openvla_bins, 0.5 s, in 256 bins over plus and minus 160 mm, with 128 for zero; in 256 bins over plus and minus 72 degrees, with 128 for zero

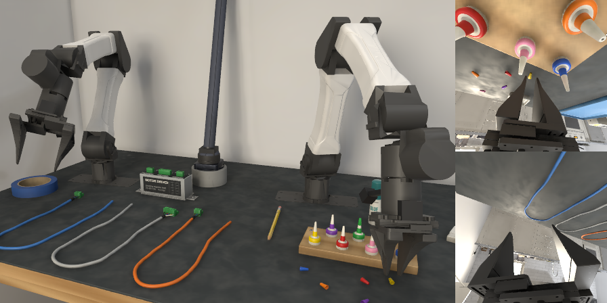R -422 25 882, -12 92 -36, 94 23 27, 75. L 267 189 642, -3 100 -8, 99 2 -11, 18. Camera 1169, 0 -97 -25

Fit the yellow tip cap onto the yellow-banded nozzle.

128 128 128 128 128 128 255 127 135 129 128 128 128 60
